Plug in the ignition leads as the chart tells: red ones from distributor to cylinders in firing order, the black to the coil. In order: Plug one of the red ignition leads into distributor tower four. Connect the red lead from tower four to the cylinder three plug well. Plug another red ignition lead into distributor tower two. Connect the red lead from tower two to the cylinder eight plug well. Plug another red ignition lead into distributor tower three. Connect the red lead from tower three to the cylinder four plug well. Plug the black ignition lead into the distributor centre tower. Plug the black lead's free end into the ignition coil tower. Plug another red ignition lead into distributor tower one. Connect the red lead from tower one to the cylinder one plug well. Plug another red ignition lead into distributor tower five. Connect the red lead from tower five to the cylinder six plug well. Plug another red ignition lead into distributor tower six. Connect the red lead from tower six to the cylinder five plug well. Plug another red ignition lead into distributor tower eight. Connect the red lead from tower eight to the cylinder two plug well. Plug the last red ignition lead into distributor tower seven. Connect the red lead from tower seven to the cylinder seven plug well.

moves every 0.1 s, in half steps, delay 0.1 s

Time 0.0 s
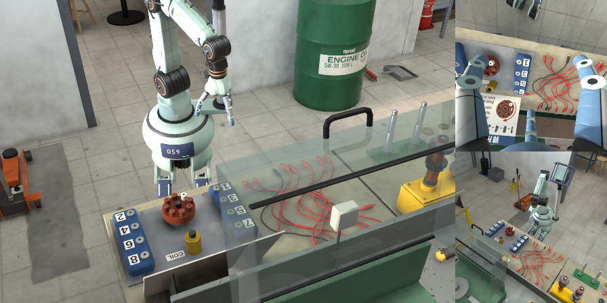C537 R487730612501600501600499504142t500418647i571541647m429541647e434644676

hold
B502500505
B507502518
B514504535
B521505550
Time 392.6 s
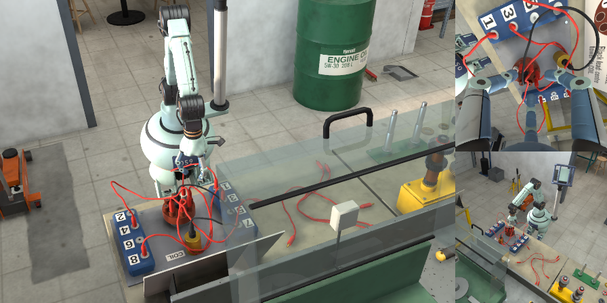C537 R471755559499600500452499412051t500466647i529517646m471517646e451651633

R624512536500548498500
R622512536500546498500
R622514536500546498500
R620524536500548496500
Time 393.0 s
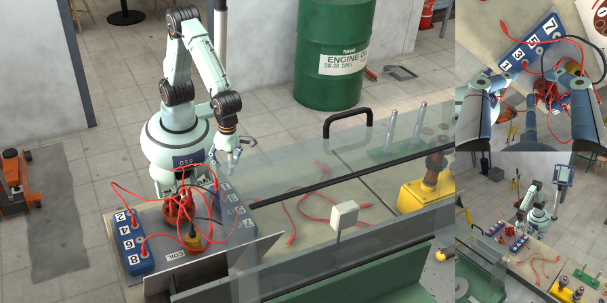C537 R498757567499600500424499435051t500466647i529517646m471517646e459652633

R618538535500548496500
R604548531500544498500
R587556526500540498500
R565550519500532498500
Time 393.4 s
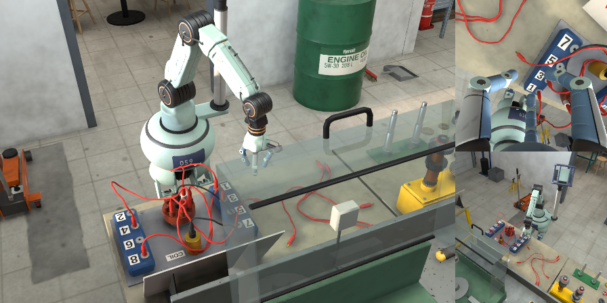C537 R521765575499600500406499465051t500466647i529517646m471517646e469656629

R543538512500522498500
R520520507
R506506502500502498500
hold
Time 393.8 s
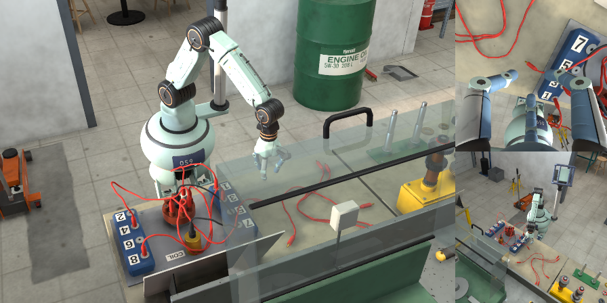C537 R530771577499600500402499478051t500466647i529517646m471517646e477661626

hold
hold
R500504502500484500500t500506499i496498500m504498500
R500506502500464500500
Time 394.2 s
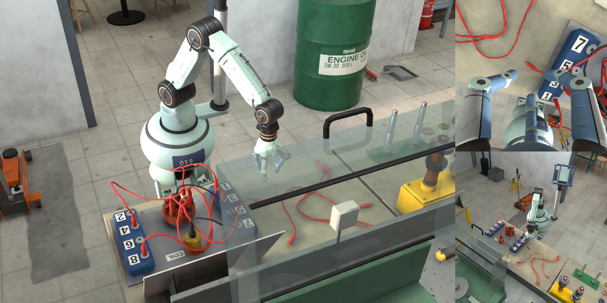C537 R529772577500600500403500477051t500467647i529517646m471517646e477661626

R502508502500442500500t500506500i496498500m504498500
R504512504498426500500t500504500i496498500m504498500
R506514504498422500500t500503500i496498500m504498500
R506512504500422500500t500503499i497498499m504498499
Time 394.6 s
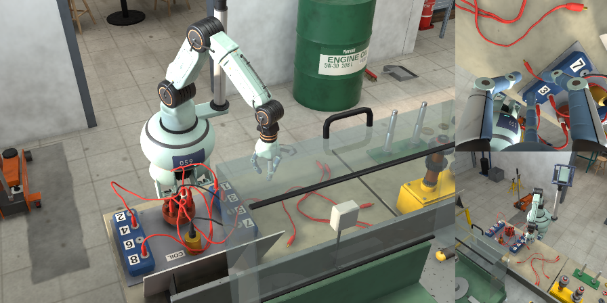C537 R530774578500600499424499435039t500474647i524514646m476514646e477661626

R506512504502420498500t500510496i488493495m512493495
R506514506500420498500t500503499i497498499m503498499
R504514506500420500500t500507498i491494497m509495497
R504512506500420500500t500495503i505503503m495503503
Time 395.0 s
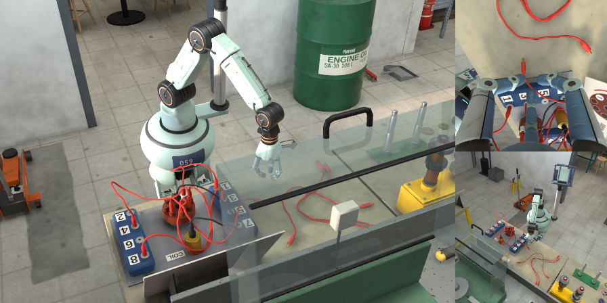C537 R531777579502600499475500403023t500480644i517510644m484510644e478662625

R506512506500420498500t500495502
R506512508500420500500
R506514508502420500500
R506514508502420500500
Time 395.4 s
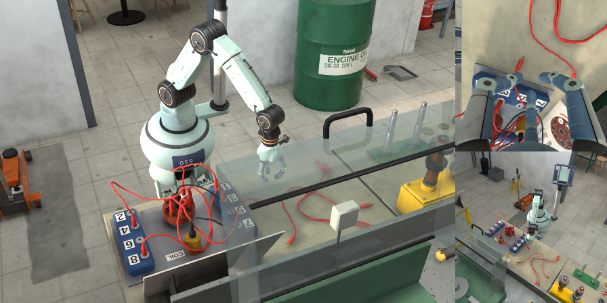C537 R533779580502600500535500406032t500475646i521512646m480512646e480663625

R504512506502420498500m499500500
R504512506502420498500
R502514506506422496500
R502516506512422495500
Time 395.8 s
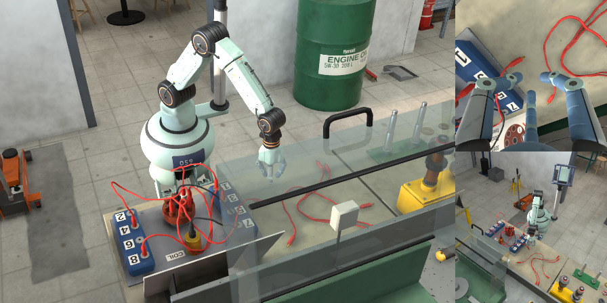C537 R534782582503600504582500443034t500475646i521513647m479512647e481664624

R502518502516420495500
R504518500518422497500
R504518502520422499500
R504518504520422503500
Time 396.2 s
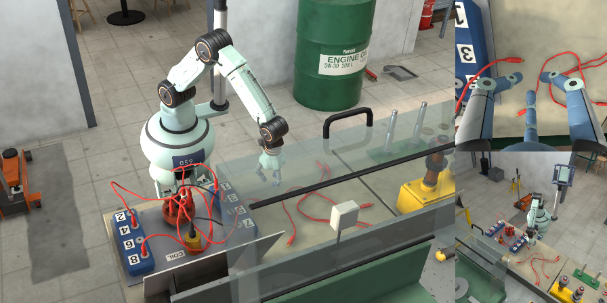C537 R534786583500599517600500500034t500475646i521513647m479512647e484669619

R504518502518424505500
R504518504518424507500
R504518504517424511500
R504520506515422513500
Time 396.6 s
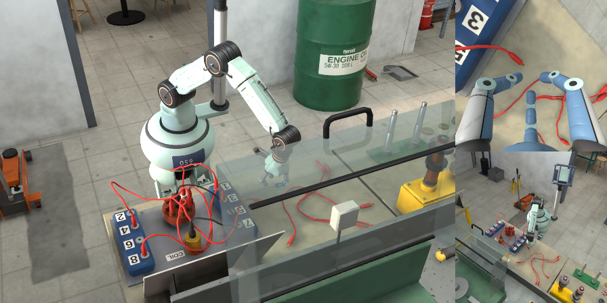C537 R535790584482595526583500556034t500475646i521513647m479512647e491678614

R504520506513424515500
R504518508511422518500
R504518508509422518500
R504518508505424518500
